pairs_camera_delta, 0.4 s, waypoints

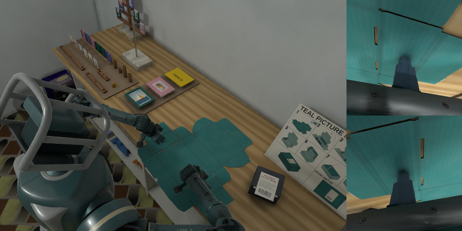R 132 308 1181, 34 42 84, -60 -59 54, 0. L -60 122 1355, 36 42 84, -60 -58 55, 0. Base. Camera 1941, 0 -68 -73

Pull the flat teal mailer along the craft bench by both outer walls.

R: position x=-29 y=+19 z=-7 rotation rx=-1.1 ry=-2.2 rz=-0.7 | L: position x=-40 y=+25 z=-10 rotation rx=-1.1 ry=-2.5 rz=-0.7 | base forward=+0 left=+0 turn_left=+0.0
